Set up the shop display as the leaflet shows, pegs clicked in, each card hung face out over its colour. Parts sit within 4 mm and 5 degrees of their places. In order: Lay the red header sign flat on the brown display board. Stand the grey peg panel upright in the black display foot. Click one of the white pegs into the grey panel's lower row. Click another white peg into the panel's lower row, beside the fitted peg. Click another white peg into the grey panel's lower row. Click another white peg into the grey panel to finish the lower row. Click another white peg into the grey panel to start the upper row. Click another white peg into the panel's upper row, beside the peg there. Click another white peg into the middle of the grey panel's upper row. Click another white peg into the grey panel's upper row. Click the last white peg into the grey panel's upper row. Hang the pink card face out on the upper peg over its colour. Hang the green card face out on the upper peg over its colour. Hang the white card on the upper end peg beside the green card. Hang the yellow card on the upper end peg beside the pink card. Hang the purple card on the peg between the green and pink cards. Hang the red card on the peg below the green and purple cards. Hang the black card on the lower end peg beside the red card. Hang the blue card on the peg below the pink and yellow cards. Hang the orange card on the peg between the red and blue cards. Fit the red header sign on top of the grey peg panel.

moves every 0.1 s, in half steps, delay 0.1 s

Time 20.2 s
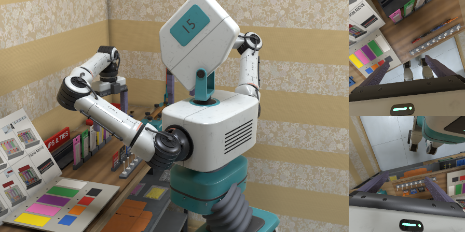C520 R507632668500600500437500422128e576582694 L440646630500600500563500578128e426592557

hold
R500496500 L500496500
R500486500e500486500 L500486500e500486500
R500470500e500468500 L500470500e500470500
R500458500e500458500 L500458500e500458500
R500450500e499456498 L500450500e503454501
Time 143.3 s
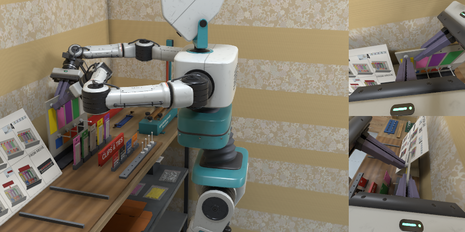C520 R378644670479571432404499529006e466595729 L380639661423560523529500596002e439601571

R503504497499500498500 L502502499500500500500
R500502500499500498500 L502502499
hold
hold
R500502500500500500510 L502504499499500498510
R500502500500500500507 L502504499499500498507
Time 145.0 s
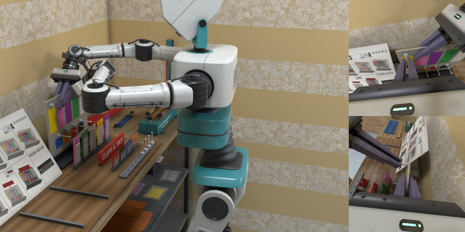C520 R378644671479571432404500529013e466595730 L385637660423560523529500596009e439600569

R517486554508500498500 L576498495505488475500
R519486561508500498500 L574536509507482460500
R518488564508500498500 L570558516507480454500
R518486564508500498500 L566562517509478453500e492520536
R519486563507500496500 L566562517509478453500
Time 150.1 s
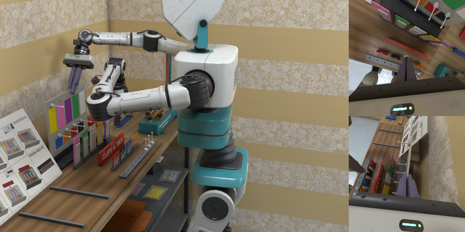C520 R387637700482580442404499529006e474588744 L438662676491598518476480595002e438613591

L432462490491520545500
L433460492491520545500e497458490
L433458492491522545500e496456489
Re497506499 L433458493491522545500
L433460493493520544500
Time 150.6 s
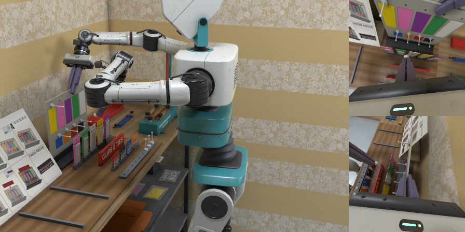C520 R387637700482579442404499529006e473588744 L420651673454587516504484599002e437601589

L431456494493520544500
L428460497493520544500
L423466503492516536500
L418482511495512525500
L425494515498506513500e500500500
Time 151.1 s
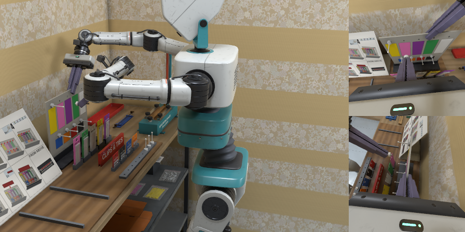C520 R387637700482579442404499529006e474587744 L401639672427564521526497597002e438596584

L443504513e500498506
L466504513
L485504507
hold
hold
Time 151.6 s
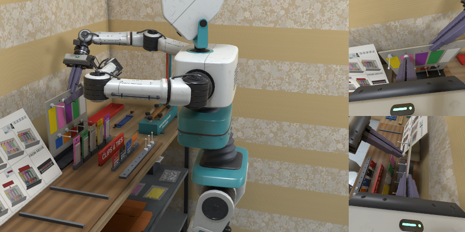C520 R387637700482579442404499529006e474587744 L389639675423560523529500596002e438596585

L490502503
L483502505
R501526502501498497500 L483502505
L487502504
R502526499502496499500 L492504502
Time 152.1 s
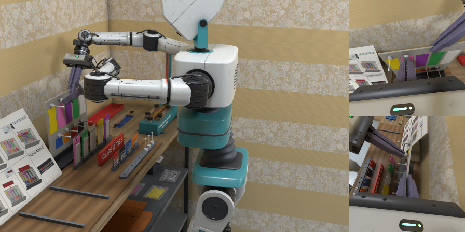C520 R387637700482579442404500529006e473587744 L386639675423560523528500596002e437596585

L492508502501500502500
L494510502
R504526499501496497500 L492512500
R506526498501494497500 L490506501
R509526495501490497500 L487500500500500500500
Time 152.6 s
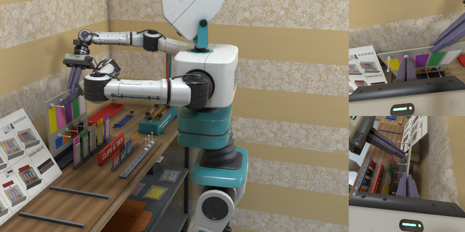C520 R387637700482579442404499529006e473587744 L386639676423559523529500596002e437597585

R514528491501490496500 L481498500
R517528488501488496500 L475496499501498504500
R521528487500488494500 L469494501
L469492501
L473492500
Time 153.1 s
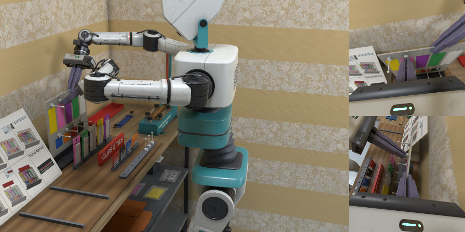C520 R387637700482579442404499529006e474587744 L385639676423560524529500596002e437597585

R519528488 L475496501
R511528495501494496500 L485500500501498504500
R503526501501498497500 L498502501501500502500
R501524502501500497500 L500504500
L500504500500500500500
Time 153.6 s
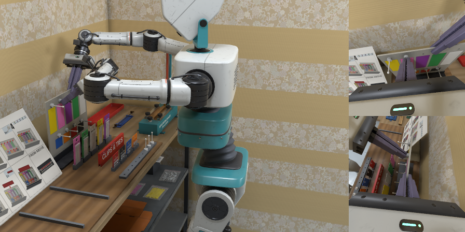C520 R387637700482579442404499529006e474588744 L385639676424560524529500596002e437597585

hold
hold
L500504500499500498510
L500504500499500498507
hold
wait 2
